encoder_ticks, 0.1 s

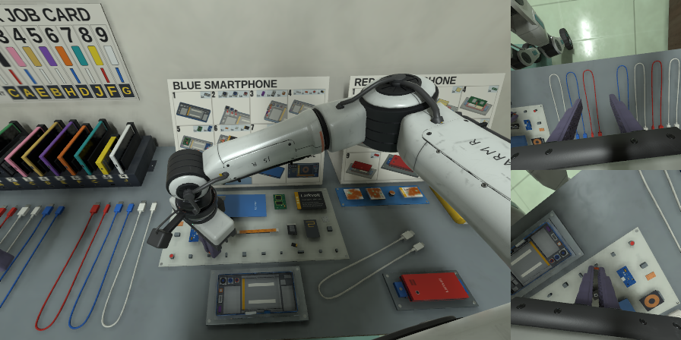R joints 86 9 -105 94 -96 75 -38, 397 16 14, 1 0 -100, 82 57 0, 10. L joints 118 73 -114 113 98 -90 26, 397 365 165, 0 0 -100, 20 98 0, 60. Torso joints 360. Base. Camera 147 -21 526, 66 -18 -73, -26 -97 0
3028,2150,850,3120,961,2896,1610,10,3392,2882,747,3331,3167,1029,2348,60,360,0,0,2048

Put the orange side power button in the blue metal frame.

3031,2151,852,3123,964,2899,1611,8,3392,2882,746,3331,3167,1029,2348,60,360,0,0,2048
